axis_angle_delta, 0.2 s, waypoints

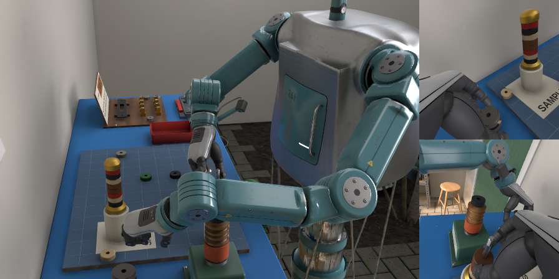R 426 140 164, -25 35 -90, 81 59 0, 16, tips 15 25 124, 16 66 125, 6 45 63. L 603 202 106, -17 -39 -91, -92 40 0, 31, tips 15 -15 124, 15 -78 125, 6 -43 74. Base. Camera 784 953 696, -35 -84 -42, -93 38 1

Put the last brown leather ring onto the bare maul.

right position: 0.0 0.0 0.0; rotation: -0.66 -0.74 -0.11 0.7; gripper: 0.2; thumb: 0.0 0.1 -0.1; index: 0.0 -0.1 0.0; middle: 0.0 0.0 0.0
left position: 1.0 -1.5 0.0; rotation: 0.39 -0.14 0.91 4.9; gripper: 3.2; thumb: 0.0 0.0 0.0; index: 0.0 0.0 0.0; middle: 0.0 0.0 -0.1
base: -0.1 0.0 0.0
